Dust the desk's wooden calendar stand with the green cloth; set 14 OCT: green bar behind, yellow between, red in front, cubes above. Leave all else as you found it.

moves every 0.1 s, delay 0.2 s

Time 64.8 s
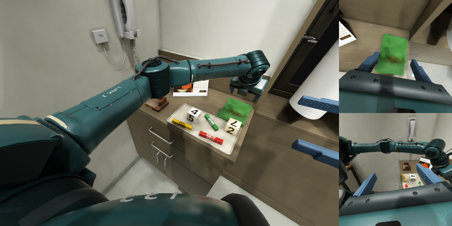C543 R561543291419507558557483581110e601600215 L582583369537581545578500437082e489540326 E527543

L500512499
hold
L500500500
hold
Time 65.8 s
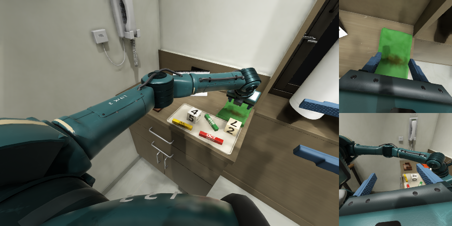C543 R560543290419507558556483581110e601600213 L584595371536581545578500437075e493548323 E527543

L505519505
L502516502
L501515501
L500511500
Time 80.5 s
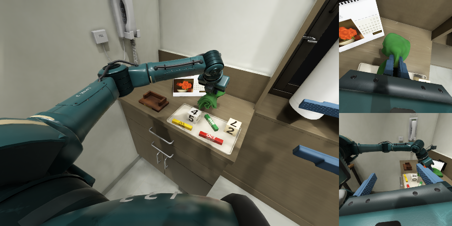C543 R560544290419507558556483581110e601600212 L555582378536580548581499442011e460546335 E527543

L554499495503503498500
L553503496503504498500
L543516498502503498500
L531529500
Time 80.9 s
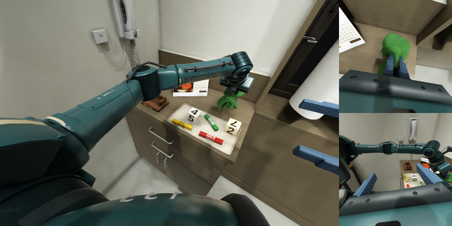C543 R560544290419507558556483581110e601600212 L578582376539578549579499439011e482546330 E527543

L518538502501501499500
L509542502
L503539503
L502533502
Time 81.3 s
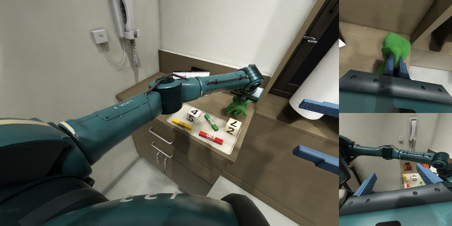C543 R560544290419507558556483581110e601600212 L589594376541576550578499438011e497549320 E527543

L501525501
L500519500
L500511500
L500505500500501500500
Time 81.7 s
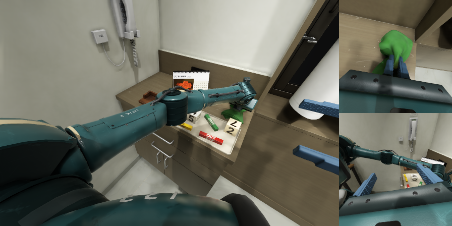C543 R560544290419507558556483581110e601600212 L590607377541576550578499438011e501556315 E527543

hold
L499502500499501500500
hold
hold
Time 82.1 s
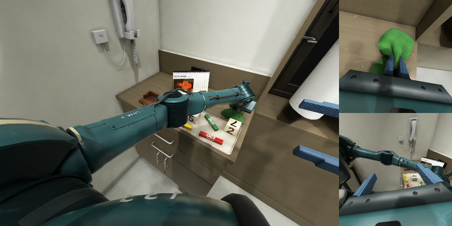C543 R560544290419507558556483581110e601600213 L590608377541576550578500437011e502557315 E527543

L500502498499501500540
L500500496499501500540
L499490497499500500540
L498477497499500500540
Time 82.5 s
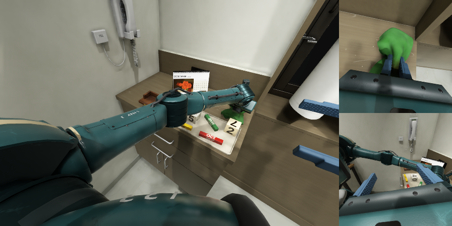C543 R560544290419507558556483581110e601600213 L590608376542576549577499436023e501557315 E527543

L493464494499499500540
L487459490499497500497e478479522
L478468486497490501500e478482519
L470483482494482502500
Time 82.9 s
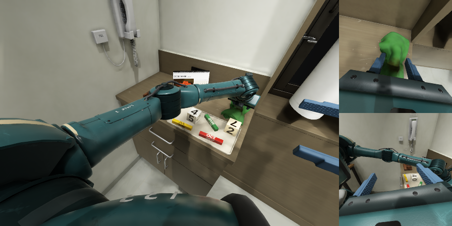C543 R560544290419507558556483581110e601600212 L588597374541577549578498437059e497554319 E527543

L467495481492477502500
L466501482491475502500
L466503483491475503500
L466504482491475503500
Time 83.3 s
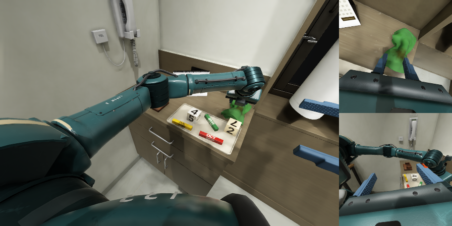C543 R560543290419507558556483581110e601600213 L577590366527582551591495459043e488549326 E527543

L466504481492474503500
L466504481492474503500
L467504480491475503500
L468504481491476502500
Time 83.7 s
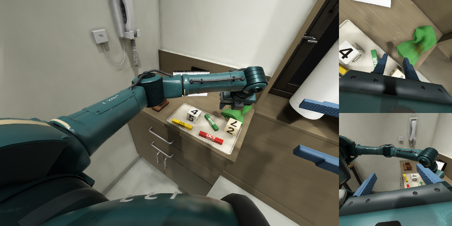C543 R560543290419507558556483581110e601600213 L563592358506588547600496495043e485550328 E527543

L475504484493481502500
L482503489495486502500
L490502494
L496501498499497501500
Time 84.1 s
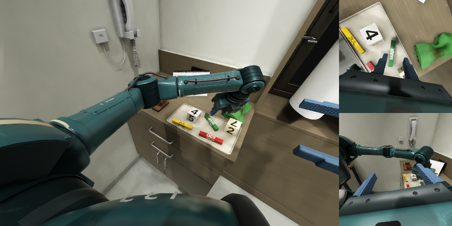C543 R560543290419507558556483581110e601600213 L552593352493592537597498522043e482552329 E527543

hold
hold
L501513502
L501526505501499500500
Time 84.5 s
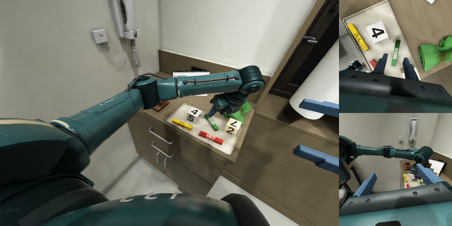C543 R560544290419507558556483581110e601600213 L549593350489593534596501529043e481553329 E527543

L501533506
L500531505501499500500e499510498
L499524504
L499516503500500500464
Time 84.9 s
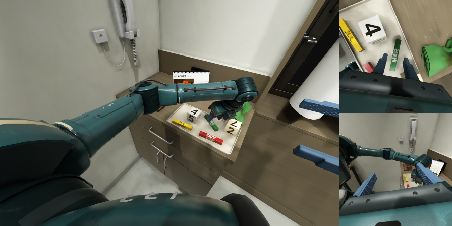C543 R560543290419507558556483581110e601600213 L550604352488593535595501530043e481557328 E527543

L499508502
hold
L500500500
hold
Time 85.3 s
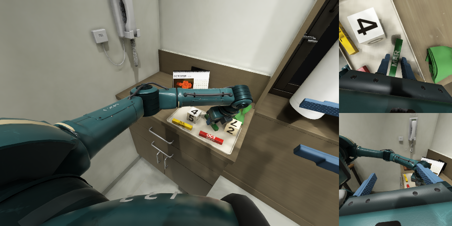C543 R560543290419507558556483581110e601600213 L549609353488593535595501530026e481559327 E527543

hold
hold
hold
L501487499
L499473499
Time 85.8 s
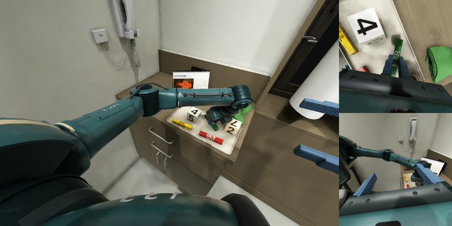C543 R560543290419507558556483581110e601600213 L549609353488593535595500530016e481559327 E527543

L489461503500497500500
L477460508500494500500
L464466513500492500500e472476514
L454476517500490500500e461469516
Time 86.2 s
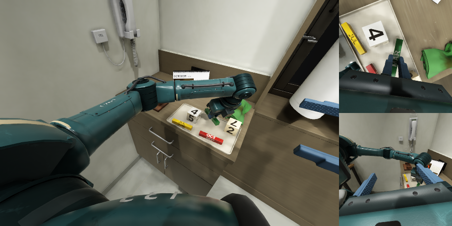C543 R560543290419507558556483581110e601600213 L546598354488593535595500533016e480555329 E527543

L448483520500488500500e457469514
Re500500501 L446487521500487501500e456479509
L446491521499487501500e458489505
L445495521499488500500e456496502
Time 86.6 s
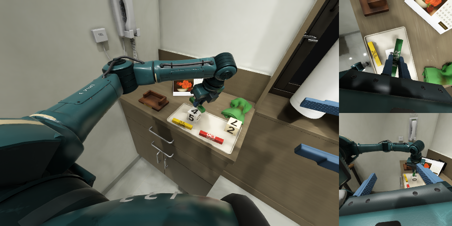C543 R560543290419507558556483581110e601600213 L530588360484593534590499544016e465543335 E527543

L445500521500488500500e458499500
L446501521500487500500
L447506521500487501500
L447509521500488501500
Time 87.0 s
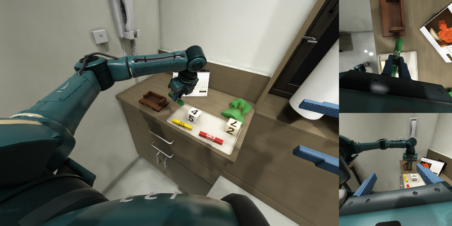C543 R560544290419507558556483581110e601600213 L504586370478593530579499561016e446541336 E527543

L448514520500488500500
L450518519500489500500
L455522518500490500500
L464524517500491501500
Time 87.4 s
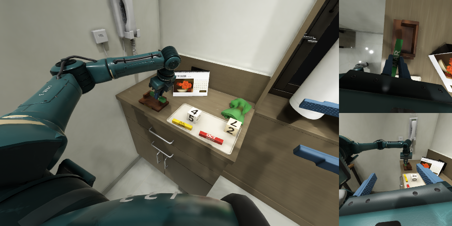C543 R560543290419507558556483581110e601600213 L482591378473593525566500575016e431543334 E527543

L481525513
L496524508
L503515504501500500500
hold
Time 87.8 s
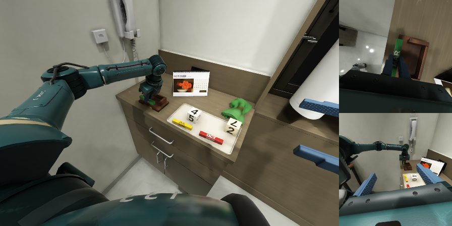C543 R560543290419507558556483581110e601600213 L470601385470593521559500581016e424547331 E527543

hold
hold
hold
L500503502499497500500
L501505504499494499500
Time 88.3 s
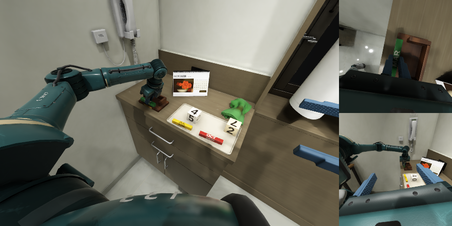C543 R560543290419507558556483581110e601600213 L471603385470593522559500581016e425548331 E527543

L502507505500493499500
L502506505500493500500
L502504505e509498503
L504501506
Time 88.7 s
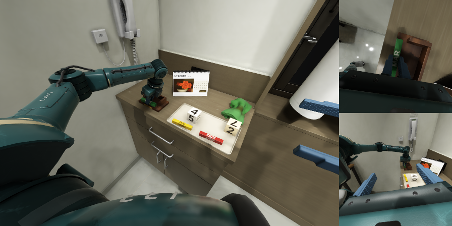C543 R560543290419507558556483581110e601600213 L471605386469593520554500584016e427549332 E527543

L505499503
L505500500500501500500
L504500501500505500500
L503500503500509500500
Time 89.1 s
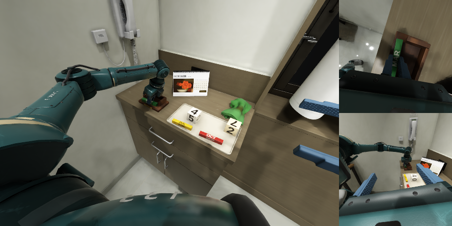C543 R560543290419507558556483581110e601600213 L472606389468593518550500587016e431549333 E527543

L504500505500507500500
L504500507500503500500
L505500508
L506500508
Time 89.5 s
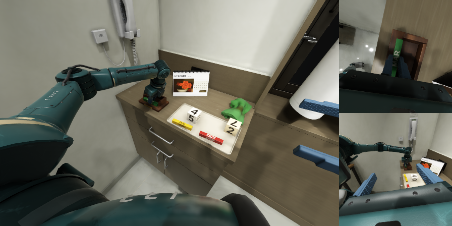C543 R560543290419507558556483581110e601600213 L474606390470593521557500582016e431549333 E527543

L506500508
L505500508
L503501505
L502502502
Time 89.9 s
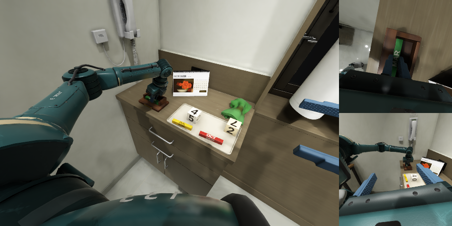C543 R560543290419507558556483581110e601600213 L476606393470593521558501582016e435549334 E527543

hold
L500502500
hold
hold
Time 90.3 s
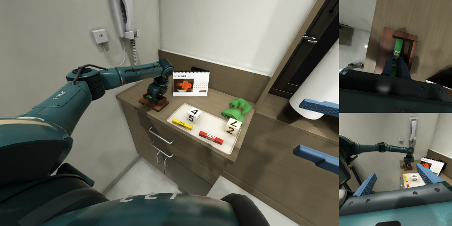C543 R560543290419507558556483581110e601600213 L477606394470593521557500582016e437549335 E527543

L500501500500500499510
L500499500500500499509
L500493499
L501483498
L503471497
L507464494499500499518
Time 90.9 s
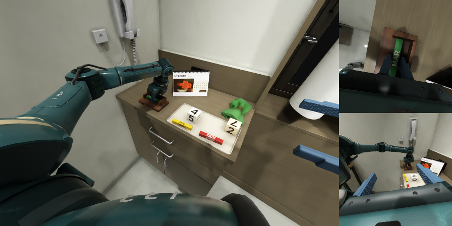C543 R560543290419507558556483581110e601600213 L477605394470593521557500582025e436549334 E527543

L519471480497499496500
L531486464495498493500e502495501
L537496455494497491500e501501500
L538500453493497491500e503504500
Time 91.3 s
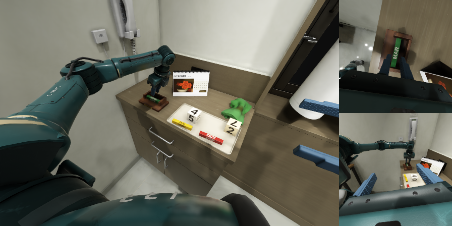C543 R560543290419507558556483581110e601600213 L481593390473594519557500582025e436544335 E527543

L539503453493498490500e507508501
L539503453493498490500e508508501
L539502453493497490500e510508501
L538502454494497491500e512508501
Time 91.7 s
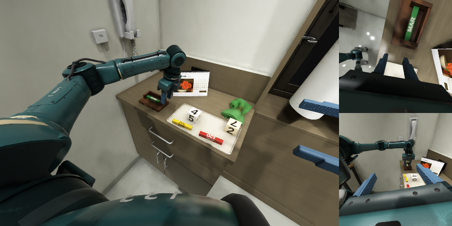C543 R560544290419507558556483581110e601600213 L497592371485598510554499584043e437546335 E527543

L531501463495498492500
L522501473496499494500
L511500486497499497500
L504501495
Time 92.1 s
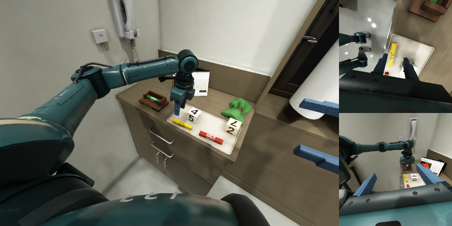C543 R560543290419507558556483581110e601600213 L512593353497600502551499586043e441549335 E527543

hold
hold
L500513501500500499500
L499525501
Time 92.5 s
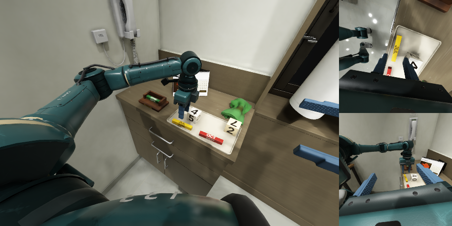C543 R560543290419507558556483581110e601600213 L515593349500600500550500586043e442550335 E527543

L498532501
L499530501
L500523501
L500516500501500500464
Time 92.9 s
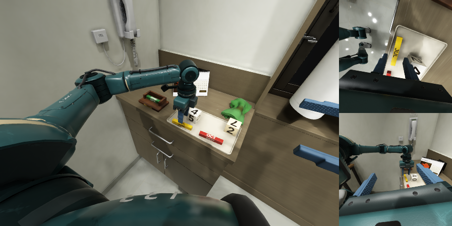C543 R560543290419507558556483581110e601600213 L515601350501600500550500586043e442554334 E527543

L500508500
hold
hold
hold
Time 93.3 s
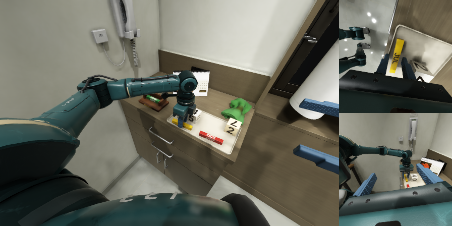C543 R560543290419507558556483581110e601600213 L515609350501600500550499586029e441557334 E527543

hold
hold
hold
L502489502
L502477506
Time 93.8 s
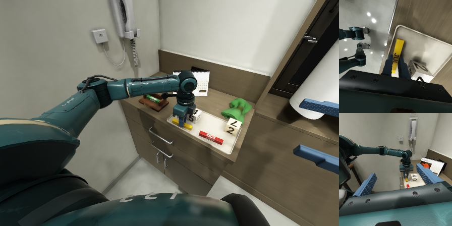C543 R560543290419507558556483581110e601600213 L515609350501600500550499586016e441557334 E527543

L498468513
L490468520
L475478525499501501500e484485500
L462492527499502501500e474490497
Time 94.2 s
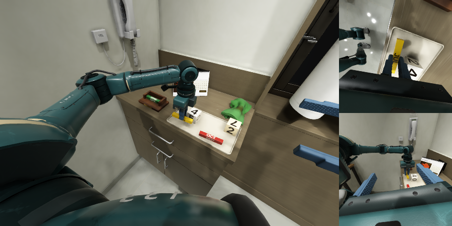C543 R560543290419507558556483581110e601600213 L514599354501600501550499586016e442553335 E527543

L456500528500503500500
L455502528500503500500
L455501528500503501500
L456500528500502501500
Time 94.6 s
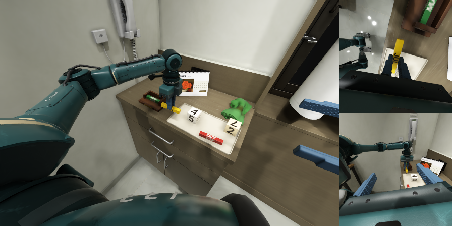C543 R560543290419507558556483581110e601600213 L499595365501600500553500585016e433549334 E527543

L456500528500502501500
L457502528500502500500
L463506526500502500500
L471511523500502501500
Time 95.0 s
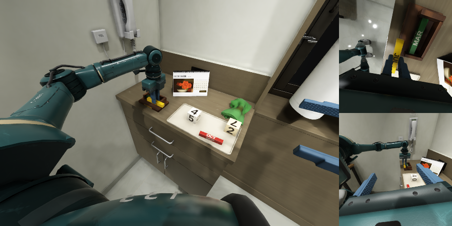C543 R560544290419507558556483581110e601600213 L480595377500600499556500583016e423549331 E527543

L485517516
L497520509
L502513503501500500500
Le499497500
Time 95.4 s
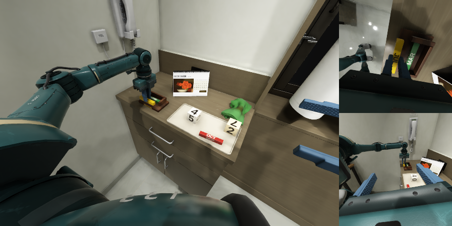C543 R560543290419507558556483581110e601600213 L470601385500600499558501582016e420549329 E527543

L500500500
hold
L501500501
L502502502500497500500
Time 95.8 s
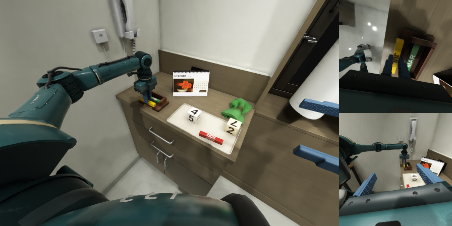C543 R560543290419507558556483581110e601600213 L470603386499600500558500582016e421549330 E527543

L502504503500494500500
L502505504500493499500
L502504504500494499500
L503502505
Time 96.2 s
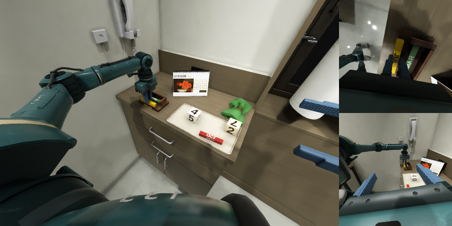C543 R560543290419507558556483581110e601600213 L471604387500600500553500585016e422550330 E527543

L504501506
L505500503
L504500500
L503500501500505500500
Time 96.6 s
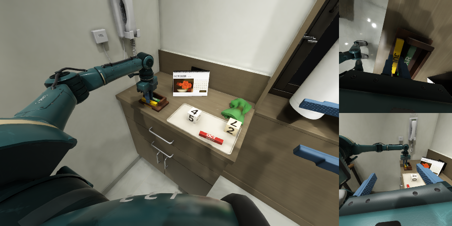C543 R560543290419507558556483581110e601600213 L472605389501600500550500587016e424551331 E527543

L503500503500510500500
L504500505500508500500
L504500506
L504500507
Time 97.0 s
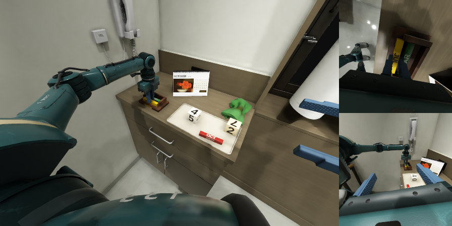C543 R560543290419507558556483581110e601600213 L473605389501600500556500583016e426551331 E527543

L504500507
L503501504
L501503501
hold
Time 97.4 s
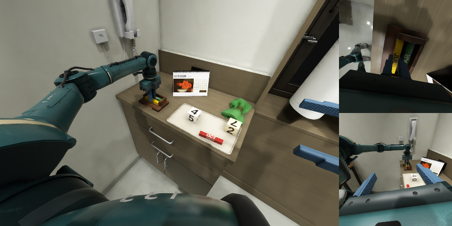C543 R560543290419507558556483581110e601600213 L475605392501600500558500581016e430551333 E527543

hold
hold
L500501500500500500510
L501499500500500500509
L500493500
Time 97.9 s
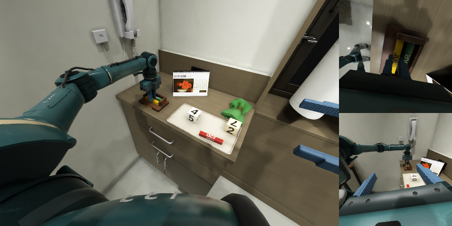C543 R560543290419507558556483581110e601600213 L475605392501600500558500582016e430551333 E527543

L500483499
L500471499500501500500
L505464497500503500540
L519471485499511500540
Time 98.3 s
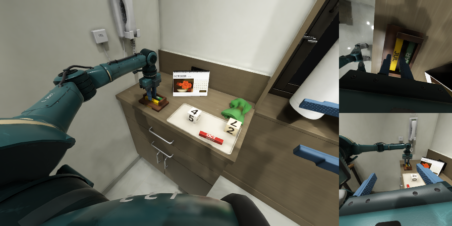C543 R560543290419507558556483581110e601600213 L476601392501600500558500581025e430550333 E527543

L534485472499520500540
L541497464499526500540e507499502
L543501462499527499540e509501502
L543502461499527499540e513502503
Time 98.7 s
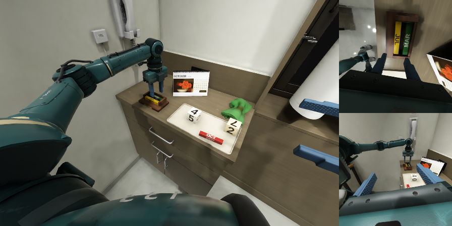C543 R560543290419507558556483581110e601600213 L485591384501600500573500568052e431546333 E527543

L543502462500527500540e519504504
L544502462500527500535e522502504
L544502462499527500500
L543502462499526499500
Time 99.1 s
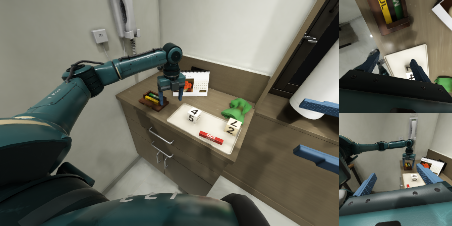C543 R560543290419507558556483581110e601600213 L504592368500600499594500534088e436547334 E527543

L543502462499526499500
L543502462499527500500
L543502462499527500500
L543502463500526500500
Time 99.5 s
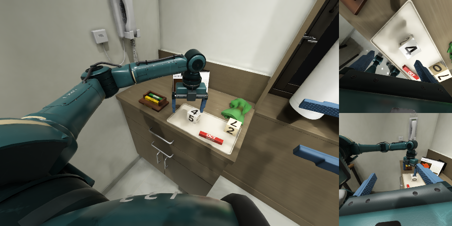C543 R560543290419507558556483581110e601600213 L522593352500600498600500496110e448548336 E527543

L541502464500525499500e536497496
L534501470500521499500e532498495
L524501479500515500500e523500495
L512501489499508500500e512500497
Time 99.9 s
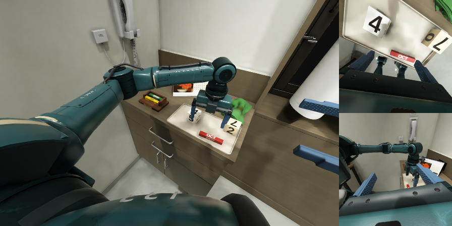C543 R560543290419507558556483581110e601600213 L538594338500600498593500463110e464548335 E527543

hold
hold
hold
L501513499
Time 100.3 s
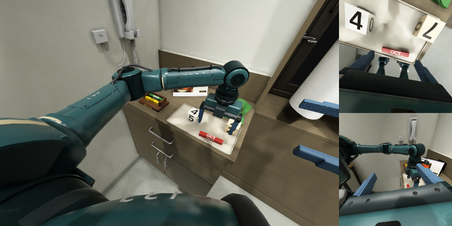C543 R560544290419507558556483581110e600600213 L544594333499600498587500450110e470548333 E527543

L502525498
L501532498501500500500
L500530499
L500523500
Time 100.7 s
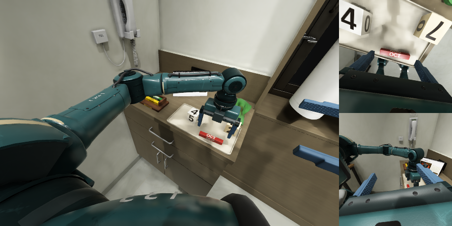C543 R560544290419507558556483581110e601600213 L544601332499600498587500450110e470551333 E527543

L500515500500499500476
L500508500
L500503500
hold
